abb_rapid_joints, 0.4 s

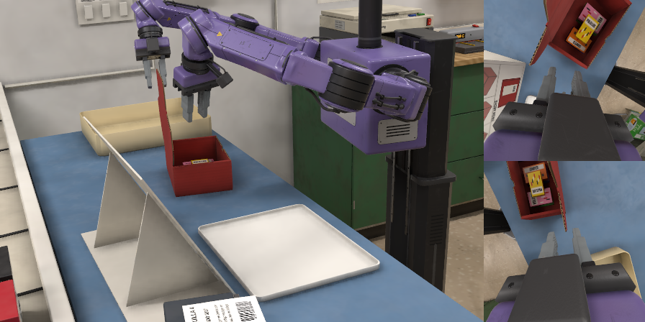R joints 112 36 84 63 -18 -113 -21, 602 -182 1111, 0 43 -91, 100 -2 -1, 29. L joints 111 42 90 84 -28 -109 12, 549 146 1103, 5 -34 -94, -93 -36 8, 30. Torso joints 699. Base. Camera 749 1532 1481, -20 -92 -34, -97 23 -5
T_ROB_R: MoveAbsJ [112.3,36.2,84.5,62.9,-18.1,-113.0,-20.8], vmax, fine, tool0;
T_ROB_R: g_MoveTo 29.3;
T_ROB_L: MoveAbsJ [111.3,42.0,90.2,84.0,-28.3,-108.9,12.3], vmax, fine, tool0;
T_ROB_L: g_MoveTo 30.0;
Set_torso [698.6];
Set_base [0.0,0.0,0.0];

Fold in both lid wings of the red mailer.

T_ROB_R: MoveAbsJ [112.5,36.5,84.5,63.5,-18.2,-112.9,-20.5], vmax, fine, tool0;
T_ROB_L: MoveAbsJ [106.7,33.5,94.4,59.7,-21.6,-119.2,-17.3], vmax, fine, tool0;
